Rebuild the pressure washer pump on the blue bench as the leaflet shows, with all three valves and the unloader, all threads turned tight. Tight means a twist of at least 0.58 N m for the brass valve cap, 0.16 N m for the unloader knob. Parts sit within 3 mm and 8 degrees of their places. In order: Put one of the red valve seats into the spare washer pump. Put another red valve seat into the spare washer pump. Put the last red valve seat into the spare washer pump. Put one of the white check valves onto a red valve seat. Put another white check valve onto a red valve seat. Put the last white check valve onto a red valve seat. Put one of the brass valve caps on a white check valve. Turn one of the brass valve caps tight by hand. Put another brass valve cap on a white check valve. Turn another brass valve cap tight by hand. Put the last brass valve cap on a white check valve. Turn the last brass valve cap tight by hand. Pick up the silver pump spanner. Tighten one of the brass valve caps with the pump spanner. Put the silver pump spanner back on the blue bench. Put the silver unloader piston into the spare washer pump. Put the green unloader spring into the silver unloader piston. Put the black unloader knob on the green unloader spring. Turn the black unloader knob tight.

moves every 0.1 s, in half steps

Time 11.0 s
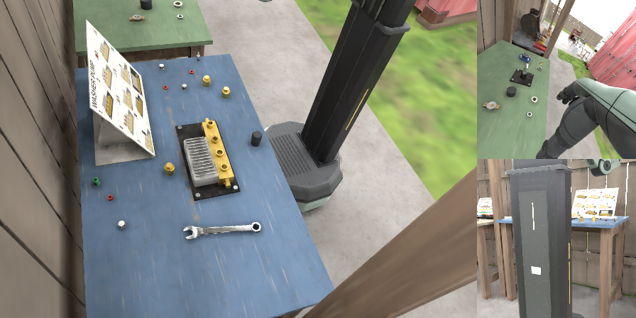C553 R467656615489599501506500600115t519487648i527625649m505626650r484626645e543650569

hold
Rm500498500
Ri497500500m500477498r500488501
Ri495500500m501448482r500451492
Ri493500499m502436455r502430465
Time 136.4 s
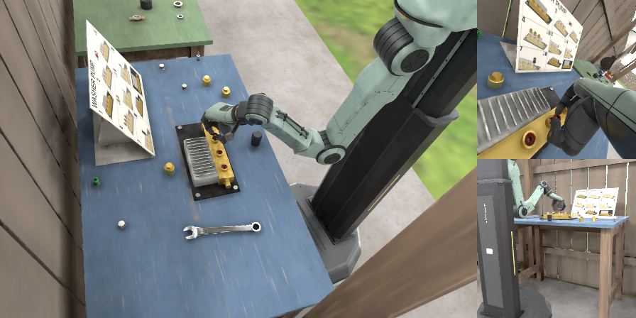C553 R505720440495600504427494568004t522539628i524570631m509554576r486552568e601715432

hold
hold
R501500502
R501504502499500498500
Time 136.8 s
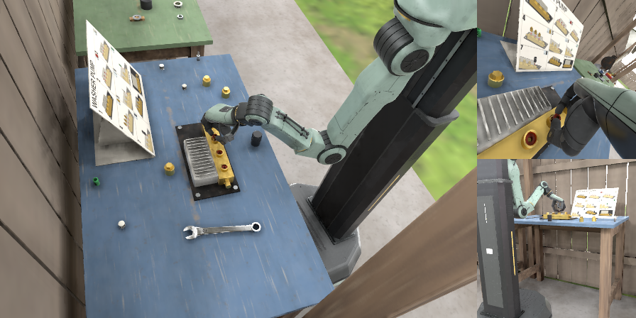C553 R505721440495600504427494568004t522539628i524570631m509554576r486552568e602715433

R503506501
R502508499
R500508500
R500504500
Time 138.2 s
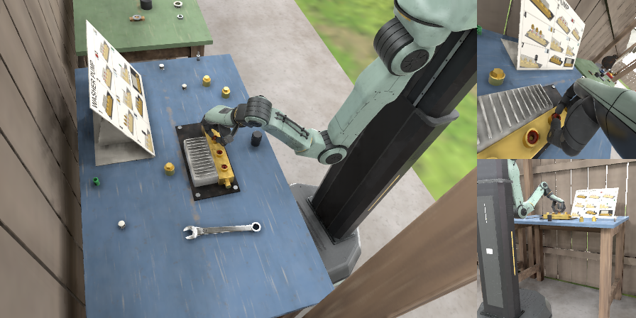C553 R505723440496600504427495568004t522539628i524570631m509554576r486552568e602715433

Ri500501500
Rt500499500
Rt500499500i500502500
R501502502500498500500t500498500i500502500
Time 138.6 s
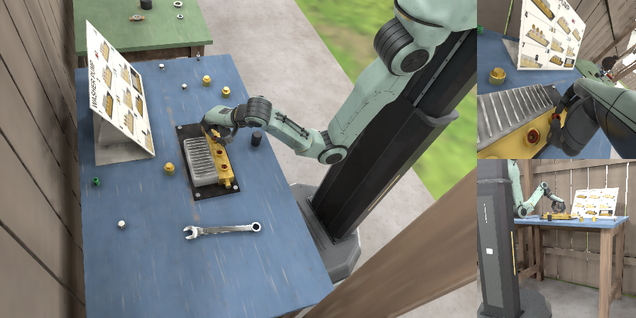C553 R505723440496600504426495567006t522537628i524571630m509554576r486552568e602715433

Rt500495500i499506500m500500501r500500501
R500498500t500492502i498510500m500499506r500498505
R499490498t500493501i499508500m500500507r500497508
R501478497i500503500m499500507r500497508
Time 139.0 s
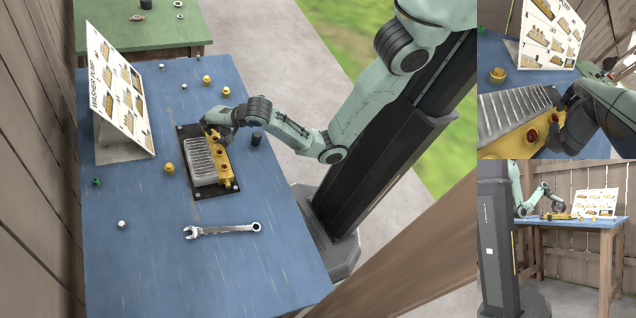C553 R505722440496600504426495567018t522530629i523580630m509553581r486549573e602715433

R501464490499500503500t500499500i500501500m499500507r500499506
R501456477498498508500t500502500m500499506r500500504
R504470445495496516500
R507488414493492524500t500502500m500500502
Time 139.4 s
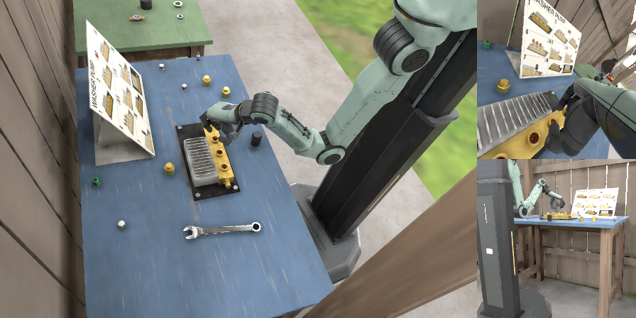C553 R505715434489599502425491566017t522530629i523581630m508552588r486548579e601715431

R508502398490490528500
R505508392489494526500
R499506394486500521500
R491500393485504515500
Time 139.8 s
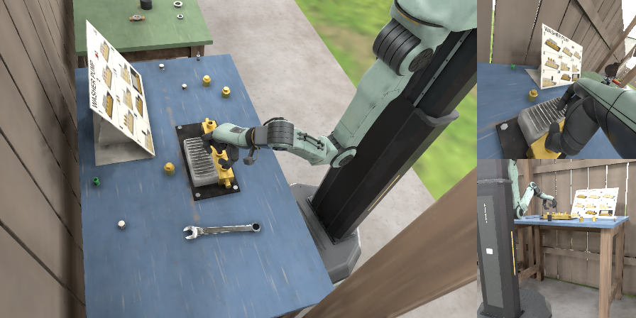C553 R505715410471595494426481564017t522531629i523581630m508553589r486549579e609716431

R486490391484508509500
R482484393484512504500
R479480395484516500500
R477478396484516495500
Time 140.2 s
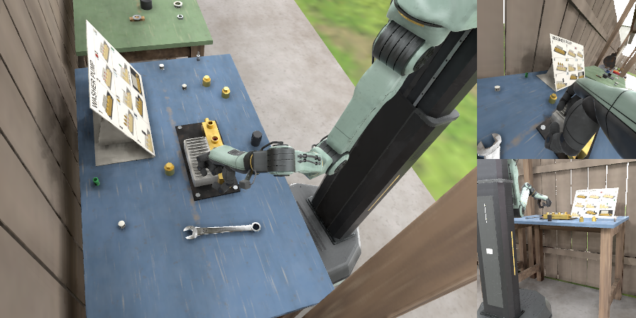C553 R502712389465593488432484571017t522531629i523581630m508553589r486549579e599713420

R472476399482518496500
R467476402482518496500
R452482408482516496500
R437490418485514497500
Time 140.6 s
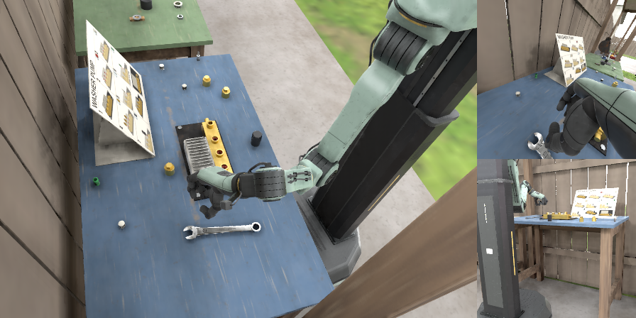C553 R495707367465592481442495582017t522531629i523581630m508553589r486549579e584705403

R418506447489510501500
R403520478493504504500
R401534507497496506500
R404540528499492507500
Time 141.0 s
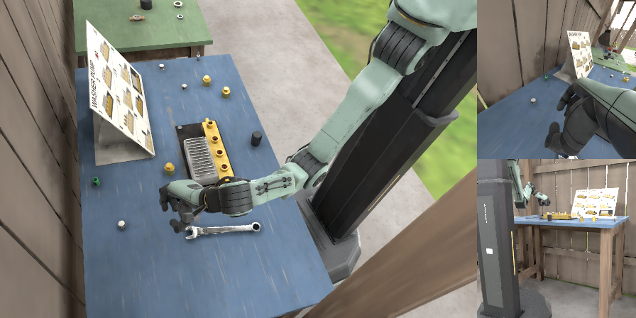C553 R473711357463590477447500585017t522531629i523581630m508553589r486549579e573698397

R406544536502492508500
R409544538502492508500
R422544532501492506500
R436540524501494506500
